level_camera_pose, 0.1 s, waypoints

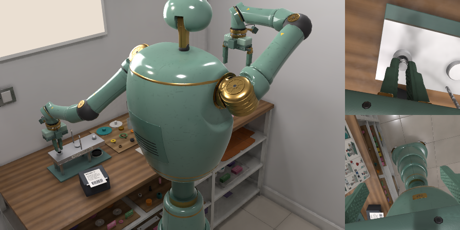R 257 532 1397, 0 100 0, 67 0 -74, 110. L -596 967 1435, 0 100 1, 74 0 67, 13. Base. Camera 1113, -1 48 87, 100 3 0
R564633599500600500567500426110 L351742609500600501574500567013 B500500500

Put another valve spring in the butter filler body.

L351742609500600500574500567009
